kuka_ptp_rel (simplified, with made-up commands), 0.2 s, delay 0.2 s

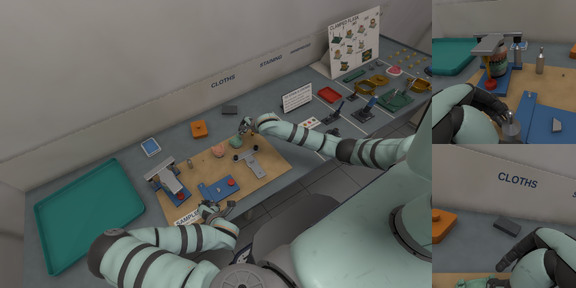R joints 29 20 -33 90 25 -78 106, 550 -114 105, 25 40 -88, 86 -52 0, 5, tips 13 27 104, 13 52 105, 6 37 62. L joints 58 50 -115 127 22 -100 -149, 334 161 69, 37 -50 -79, -73 -68 9, 26, tips 13 -20 104, 20 -59 105, 5 -59 105. Torso joints 394. Base. Camera 63 234 827, 54 -24 -80, -50 -86 -8

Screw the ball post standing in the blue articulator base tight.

R: GRIP(4.8)
L: PTP_REL {A1 -2.18, A2 0.50, A3 -2.07, A4 -3.22, A5 -12.22, A6 2.56, A7 6.10}
L: GRIP(26.7)
